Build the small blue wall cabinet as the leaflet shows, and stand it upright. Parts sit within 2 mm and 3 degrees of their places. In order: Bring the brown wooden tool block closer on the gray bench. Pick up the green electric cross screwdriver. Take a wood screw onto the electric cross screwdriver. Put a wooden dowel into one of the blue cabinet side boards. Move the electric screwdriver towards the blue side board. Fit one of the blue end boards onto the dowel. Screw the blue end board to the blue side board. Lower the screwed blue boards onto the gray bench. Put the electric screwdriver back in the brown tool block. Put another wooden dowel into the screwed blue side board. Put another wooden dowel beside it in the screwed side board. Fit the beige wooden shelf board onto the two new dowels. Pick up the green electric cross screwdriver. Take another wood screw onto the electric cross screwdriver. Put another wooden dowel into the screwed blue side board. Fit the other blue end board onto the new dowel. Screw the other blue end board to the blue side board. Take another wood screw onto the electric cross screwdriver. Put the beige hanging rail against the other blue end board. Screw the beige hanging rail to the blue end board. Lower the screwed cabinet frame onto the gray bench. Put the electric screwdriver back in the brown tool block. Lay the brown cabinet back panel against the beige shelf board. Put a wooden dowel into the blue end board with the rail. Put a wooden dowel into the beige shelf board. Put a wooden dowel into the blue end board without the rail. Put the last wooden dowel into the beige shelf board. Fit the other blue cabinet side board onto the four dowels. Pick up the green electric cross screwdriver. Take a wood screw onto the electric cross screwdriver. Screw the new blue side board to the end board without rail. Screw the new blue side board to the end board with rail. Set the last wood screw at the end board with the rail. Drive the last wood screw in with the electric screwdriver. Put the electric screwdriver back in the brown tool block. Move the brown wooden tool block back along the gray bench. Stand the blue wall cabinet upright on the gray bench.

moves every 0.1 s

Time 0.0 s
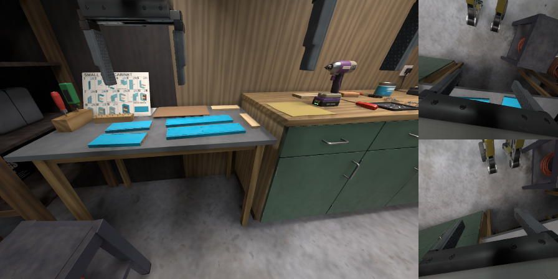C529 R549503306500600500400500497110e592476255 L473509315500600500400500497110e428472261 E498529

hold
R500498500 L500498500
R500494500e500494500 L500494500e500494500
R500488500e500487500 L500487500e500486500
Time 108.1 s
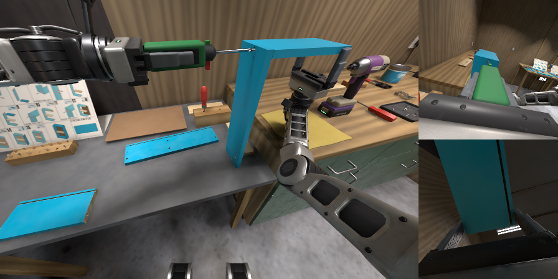C544 R574518359489401495531501405105e554573294 L490518329595503532532498405042e382511267 E500544

L510498502
L510498502
L511498502
hold
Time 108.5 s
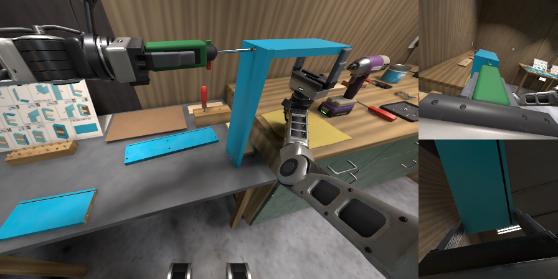C544 R575519359489401495531501405105e554573294 L490518330595503532532498405042e382511267 E500544

L511498502
hold
L511498502
hold
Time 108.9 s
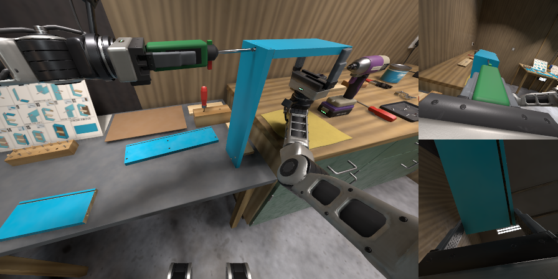C544 R575519359489401495530501405105e554573294 L491518330595503532532498405042e382511268 E500544

L511498502
L511498502
L511498502
L511498502
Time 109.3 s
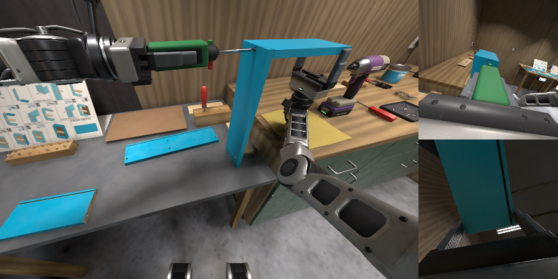C544 R575519359490401495530501405105e554573294 L491518330595503532532498405042e382511268 E500544

L511498502
L511498502
L511498502
L511498502
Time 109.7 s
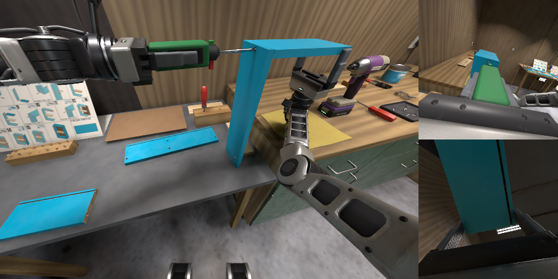C544 R575519359490401495530501405105e554573294 L492518330595502532532498405042e383511268 E500544

L511498502
L511498502
L512498502
hold
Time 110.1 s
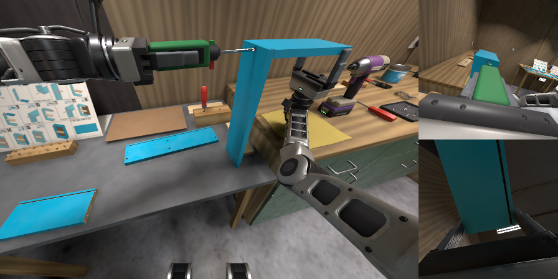C544 R575519359490401495530502405105e554573294 L492518330595502532532498405042e383511269 E500544

hold
hold
L511498502
L512498502
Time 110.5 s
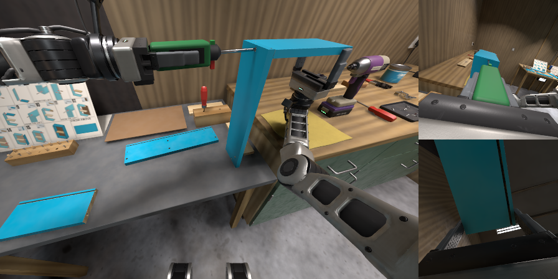C544 R575519359490401495530502405105e554573294 L492518330595502532532497405042e383511269 E500544

hold
hold
hold
hold
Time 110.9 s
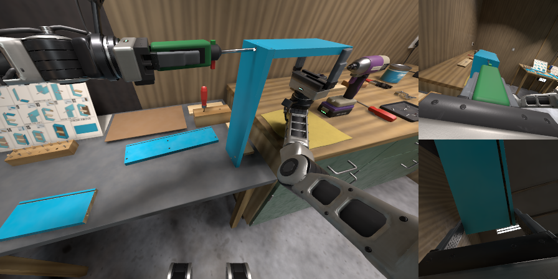C544 R575519359490401495530502405105e554573294 L492518330595502532532497405042e383511269 E500544

L511498502
hold
L512498502
hold
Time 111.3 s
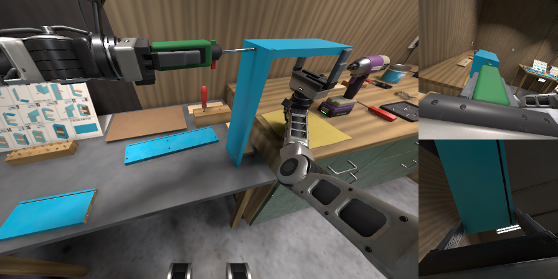C544 R575519359490401495530502405105e554573294 L493518330595502532532497405042e383511270 E500544

hold
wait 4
R486496500 L509498501
R489496500 L506498500
R490496500 L501499499
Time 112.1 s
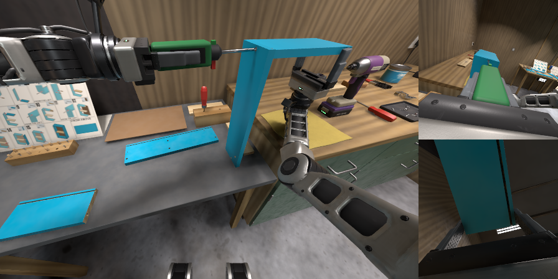C544 R575518359490401495531502405105e554573295 L492518330595503532532498405042e383511269 E500544

L495499497
L485499493
R496499499 L477498491
L476499491
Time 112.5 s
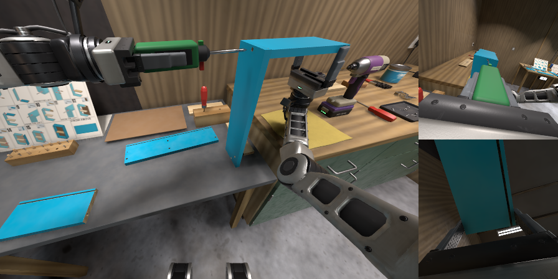C544 R573518359487401494531502405105e554573295 L485518327595502533533500405042e380512264 E500544

L481499494
L490499497
hold
hold
hold
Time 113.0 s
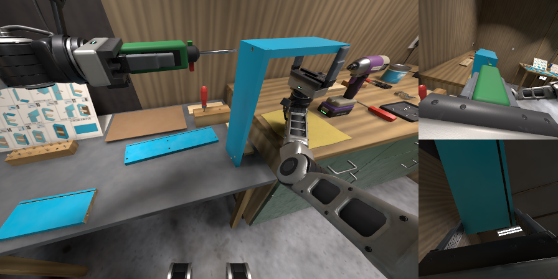C544 R573518359487401494531501405105e554573295 L481518326595502532532500405042e377512259 E500544

hold
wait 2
R490495497500499496500 L489501500499500503500
R479490494501499493500 L476503500498500506500
R468486490502498490500 L464503497496500511500
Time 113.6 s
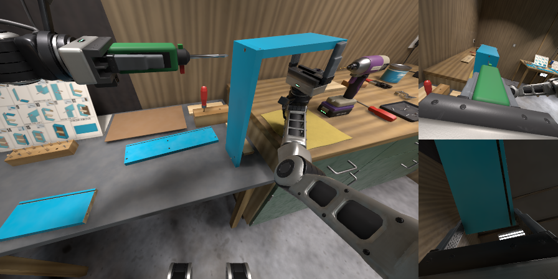C544 R567515357482402493531501405105e552574294 L475519326594509532532500405042e377510255 E500544

R463484488502498488500 L457504495493500516500e496488470
R460484487503499488500 L452502492492499519500
R458486487503499487500 L448500489491499520500
R456487486503499487500 L446496484491499521500
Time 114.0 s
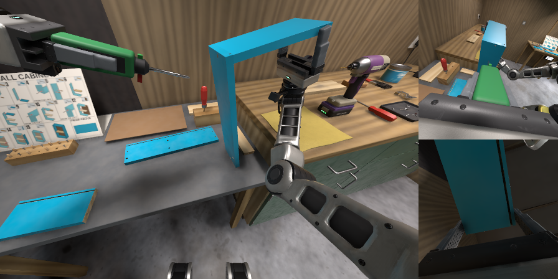C544 R550508352466407488532501405105e547575292 L454520322588538529533497406042e375506242 E500544

R454489485503499487500 L444494478491499523500
R451491485503500486500 L443491474490499525500
R450493484503500486500e494505494 L444488470490498526500
R451496484503500486500 L446486467490498526500
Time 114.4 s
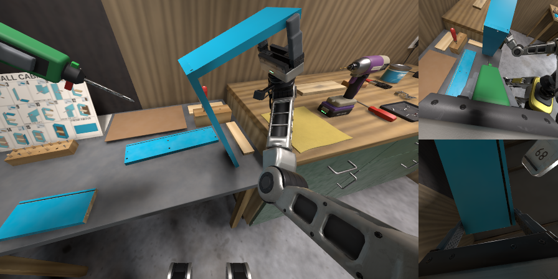C544 R529504345449416482532501405105e542577290 L430516310567570524536497407042e376501232 E500544

R451498484503500486500e501507494 L447486464489498528500e515471479
R450501484503500486500e502507495 L450487462488498530500e520468481
R451503484503500487500e498505496 L457488463488498531500e522468483
R451506484503500487500e502505497 L466492466489498531500e522471486
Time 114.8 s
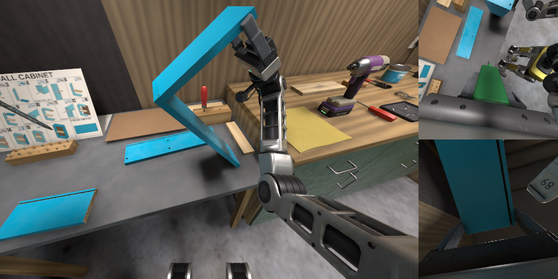C544 R507505338432430477532500405105e541580288 L410511294530595511541498409042e383490223 E500544

R452508484503500488500e503505497 L480500472489498529500e522474489
R452510484503500488500 L494507479491499524500e519479492
R453512485503500488500 L506512489494500515500e511487497
R453514485503500488500 L511512496497500507500e502497502
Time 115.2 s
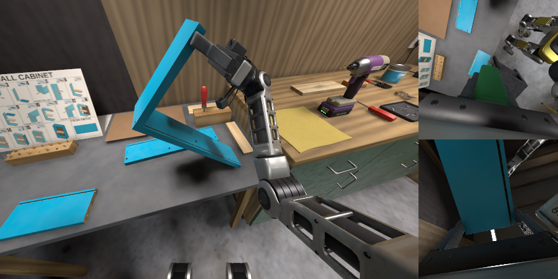C544 R486511331420446474531499405105e541581286 L408515287501600500542500409042e390482220 E500544

R453516484504500489500e496501498
R454518484504500489500e502500501
R455522484504500488500e501499501
R457524485504499487500 L501499499
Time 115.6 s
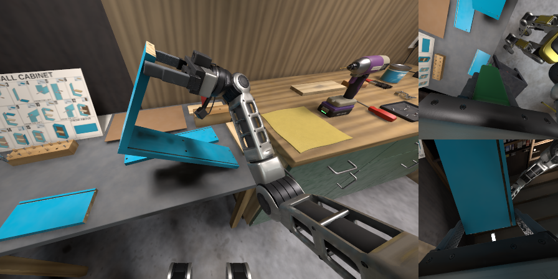C544 R466520324412463471531499405105e541581286 L410516287500600500542500409042e390482221 E500544

R458527486504500487500
R460529486504500487500
R461531486504500487500
R463533487504500487500
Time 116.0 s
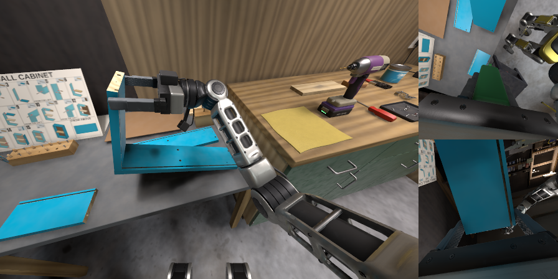C544 R449534318407482469531499405105e537581285 L410516287500600500542500409042e390482220 E500544

R464535488505500487500e500495505
R468536489504500487500e502493508
R474533492503500488500 L500499500500500501500
R480528494503500490500
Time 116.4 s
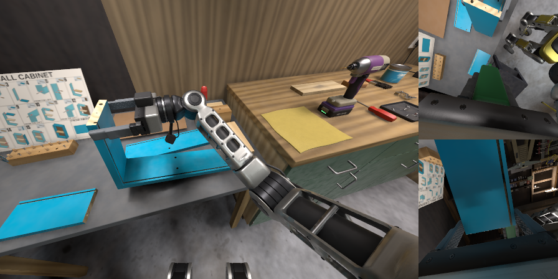C544 R436549314405500469531499405105e536579286 L409516287500600500542500409042e390482220 E500544

R483525494503500491500
R484523494503500492500
R486523495502500492500
R488522496502500492500
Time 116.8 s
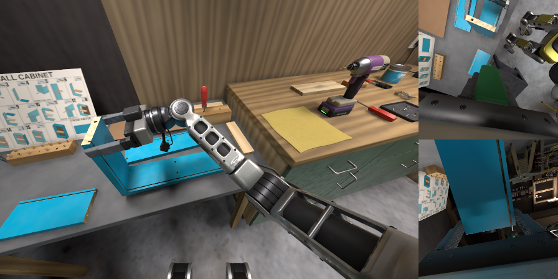C544 R429559312406511469531500405105e534579286 L410516287500600500542500409042e390482221 E500544

R491517497502500494500
R494511498501500496500
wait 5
R501500500500500498500
hold
hold
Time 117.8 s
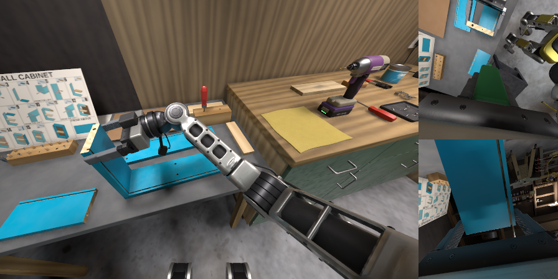C544 R427563311406515469531500405105e532578286 L410516287500600500542500409042e390482221 E500544

R500501500500500499510
hold
hold
hold
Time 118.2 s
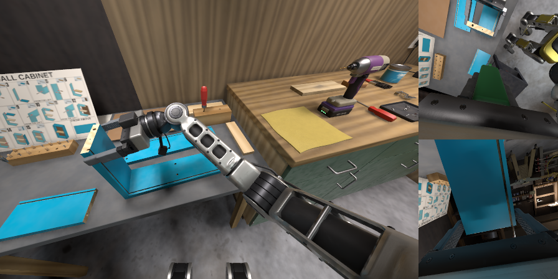C544 R427563311406515469531500405110e532578286 L409516287500600500542500409042e390482221 E500544

R501497500
R502489500
R504478501
R507466501500499499500
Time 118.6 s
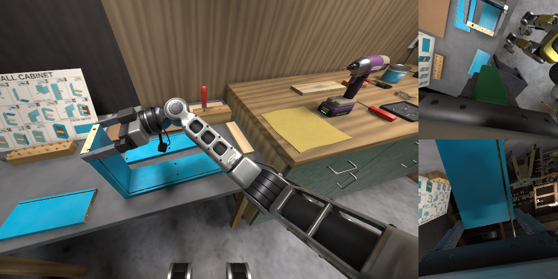C544 R428559312406516469531499405110e533576287 L410516287500600500542500409042e390482221 E500544

R513459500501497497500
R524457499503493494500
R536458497504489491500
R545460496505485488500
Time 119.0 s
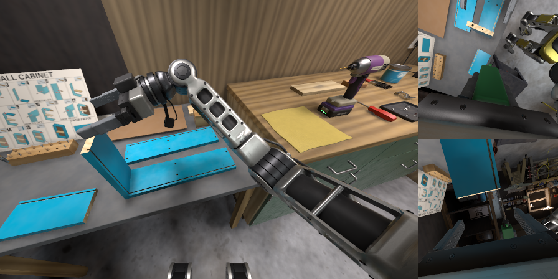C544 R435543311410523463538500407110e536565296 L410516287500600500542500409042e390482221 E500544

R550464495507484487500
R554468495508483487500
R557472496509483487500e518459515
R560476496509483488500e524457514
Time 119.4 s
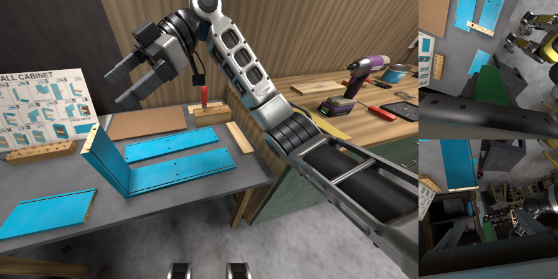C544 R460527309429546446560500420110e543548304 L409516287500600500542500409042e390482221 E500544

R563480497510482488500e536454510
R564485497511482489500e541452507
R565488498512483490500e543453501
R566492498512483490500e544457495
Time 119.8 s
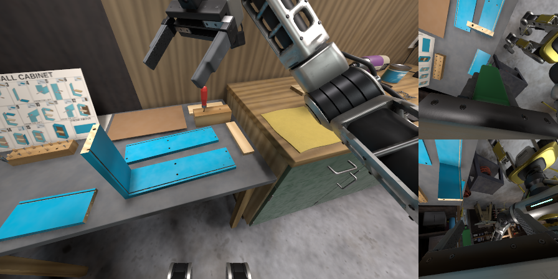C544 R484520308450563441576500435110e559528307 L410516287500600500542500409042e390482221 E500544

R568496499512482491500e548454488
R567500499513482492500e552447478
R567504500514483493500e552443468
R567508500514483494500e546449462
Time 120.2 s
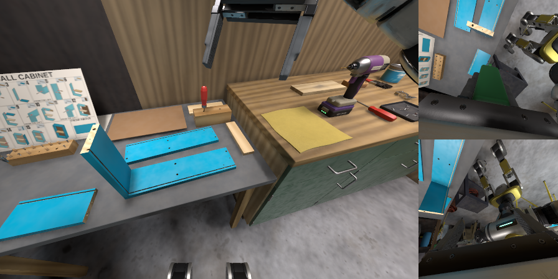C544 R516520308476581446591500460110e581507298 L409516287500600500542500409042e390482221 E500544

R566512501514483494500e540464462
R564517502515483495500e538481466
R562520502515483496500e538492467
R560524502516483497500e539502467 L501499500
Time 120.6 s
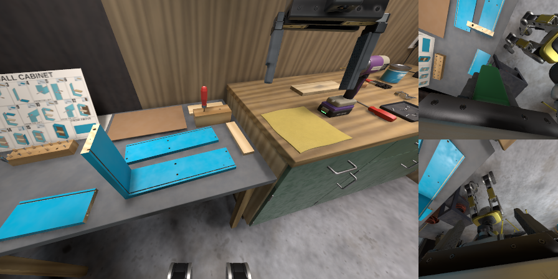C544 R543526308493592462599500483110e598497283 L409516287500600500542500409042e390482221 E500544

R558528502516483498500e539508465
R556532503515483499500e538511462
R553535503515484500500e536520463
R548539503515484501500e536532463
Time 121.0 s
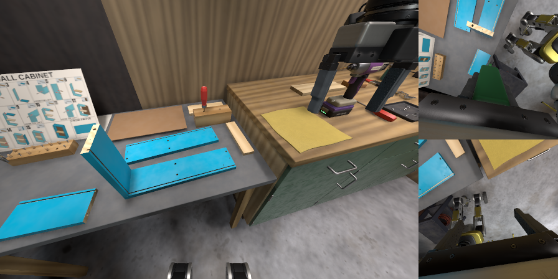C544 R567540310501599483600500508110e615502268 L410516287500600500542500409042e390482221 E500544

R542538502514485502500e530535465
R532531501511488501500
R520520501507492501500
R509510501503496500500
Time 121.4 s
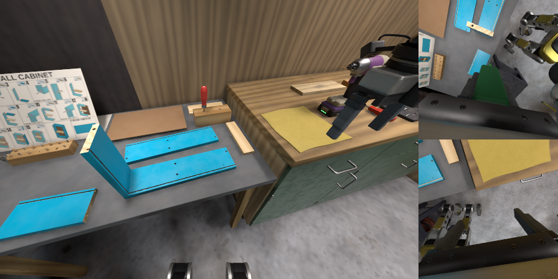C544 R581553310500600499597500526110e625515255 L410516287500600500542500409042e390481221 E500544

R502503501501499500500
hold
hold
B500500498
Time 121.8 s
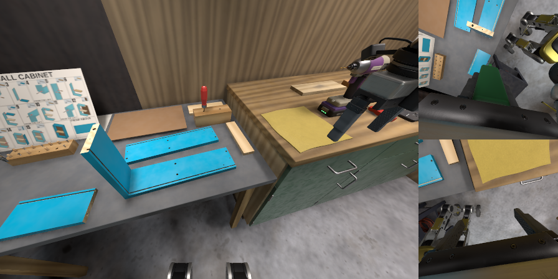C544 R582554311500600500596500527110e625515255 L410516287500600500542500409042e390481221 E500544

B502500490
B504500477
R501500500 B506500463
L501499501 B508500451
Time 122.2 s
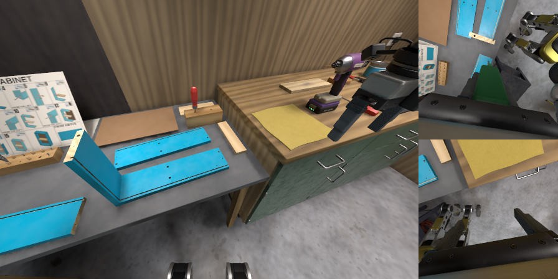C544 R582554310500600500596500527110e624515257 L410516287500600500542500409042e390481218 E500544

R501500499 B510499442
L501499501 B512499434
B512499427
R501500500 B513499424
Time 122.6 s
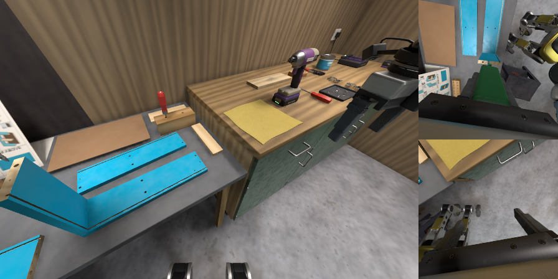C544 R582554310500600500596500527110e624516257 L410516287500600500542500409042e391481217 E500544

R501500499 B513499424
B512499426
B511499430
B510500438
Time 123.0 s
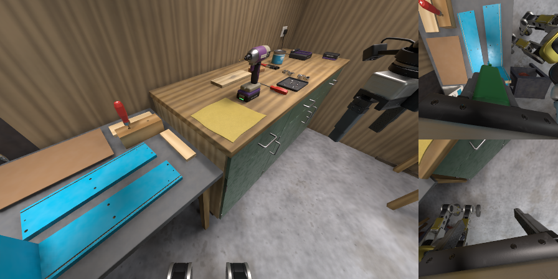C544 R582554310500600500596500527110e624516257 L410516287500600500542500409042e390481218 E500544

B509500447
B507500458
R499500500 L500499499 B505500470
B503500484
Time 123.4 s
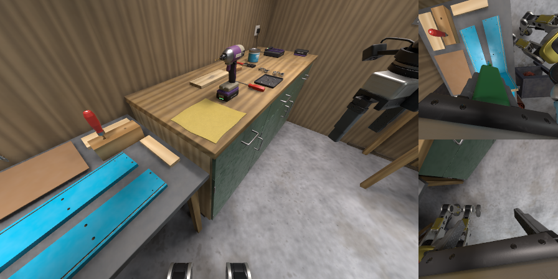C544 R582554310500600500596500527110e625516255 L410516287499600500542500409042e390481220 E500544

R499500501 L499499498
hold
hold
L500499500
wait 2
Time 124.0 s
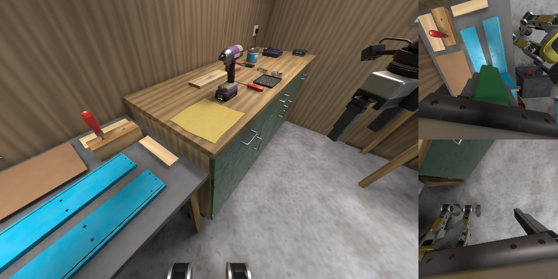C544 R582554311500600500596500527110e625515255 L410516287500600500542500409042e390482221 E500544

B500500495
B500500481
L501499500 B500500463
B500500450
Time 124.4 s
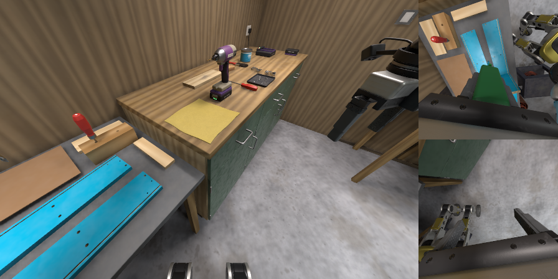C544 R582554310500600500596500527110e625515255 L410516287500600500542500409042e390482221 E500544

R502500499 B500500447
R501500499 B500500454
L500499500 B500500470
hold
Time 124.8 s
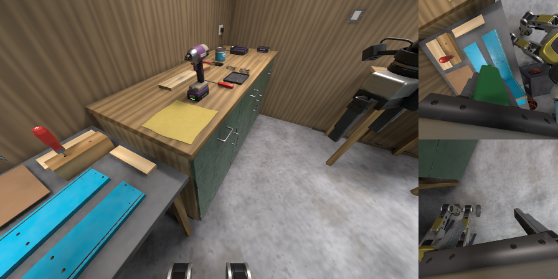C544 R582554310500600500596500527110e625516254 L410516287499600500542500409042e390481221 E500544

R499500501 L499499499
hold
hold
hold
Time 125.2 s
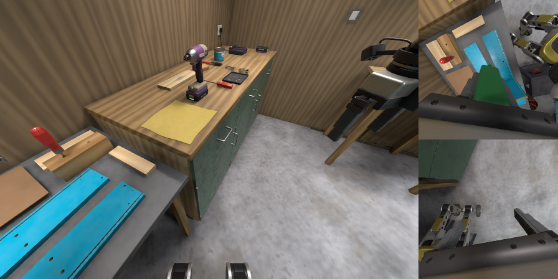C544 R582554311500600500596500527110e625516255 L410516287500600500542500409042e390482221 E500544

L496505511500503500500
L490512524500508500500
L482518539499517501500
L477521549499525501500
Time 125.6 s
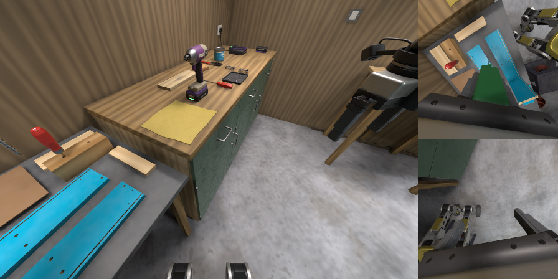C544 R582554311500600500596500527110e625516255 L405521296499600499530500405042e388482229 E500544

L475522554499528501500
L475523555500529501500
L475524554501529501500
L475525554501529501500
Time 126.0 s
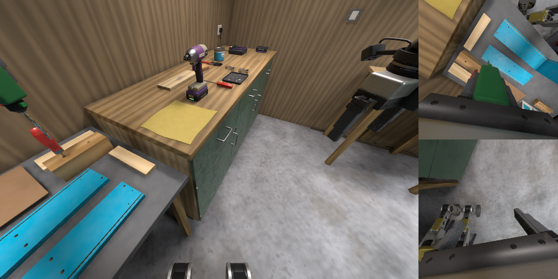C544 R582554311500600500596500527110e625516255 L395531319498600498489498401042e388485249 E500544

L476529552501529501500
L478534549502528501500
L480541544502520501500
L483545537502512500500
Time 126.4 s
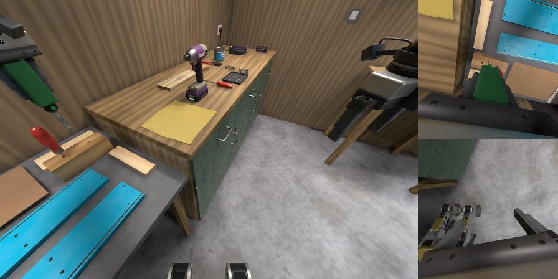C544 R582554311500600500596500527110e625516255 L385547340497600500454499411042e392492267 E500544

L488540526
L493530515501502500500
L498515507
L500504502
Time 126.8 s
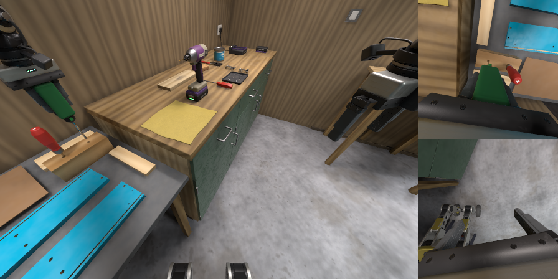C544 R582554311500600500596500527110e625516255 L381561347498600501449500414042e393499275 E500544

hold
hold
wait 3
L500499500
L499500501
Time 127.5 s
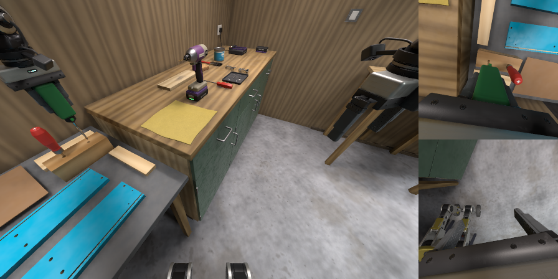C544 R582554311500600500596500527110e625516255 L381561347498600501449500414042e393499275 E500544

L498501501
L497502501
L497503500500499500500
L497504500
